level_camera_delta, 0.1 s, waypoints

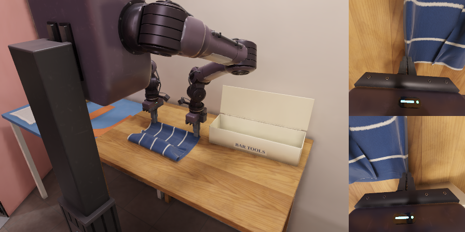R 70 624 970, 0 100 1, 60 0 80, 2. L -137 622 1115, 0 100 0, -59 0 -81, 2. Base. Camera 659, -3 48 88, 100 5 0

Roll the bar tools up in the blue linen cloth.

R500498499500500499498 L500498499500501500498 B500500500
